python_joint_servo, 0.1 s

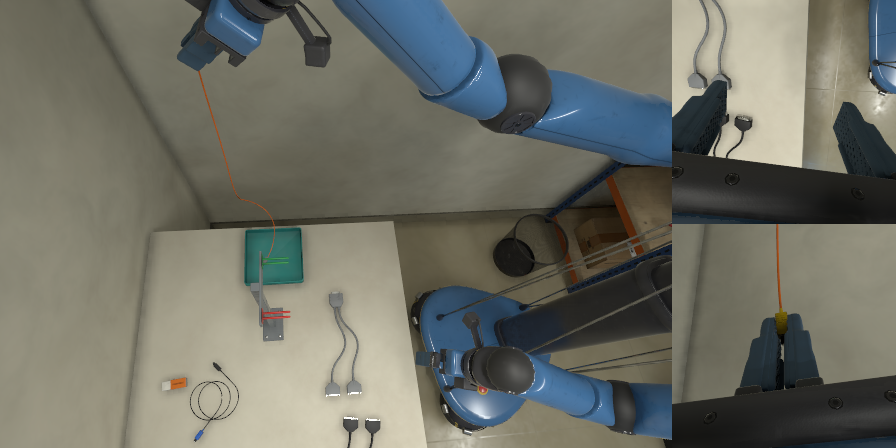R joints 12 99 36 -10 -94 2, 804 -411 768, 58 -31 -75, 36 93 -10, 9. L joints -27 9 113 5 -108 97, 459 0 217, 17 -18 -97, -90 36 -23, 94. Torso joints 786. Camera 760 -9 1117, -16 -38 -91, -96 26 6
right.servo_j([0.210, 1.721, 0.621, -0.181, -1.637, 0.040])
right.gripper.move(0.009)
left.servo_j([-0.474, 0.156, 1.971, 0.089, -1.886, 1.689])
left.gripper.move(0.094)
torso.move(0.786)

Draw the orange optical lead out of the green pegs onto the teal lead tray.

right.gripper.move(0.000)
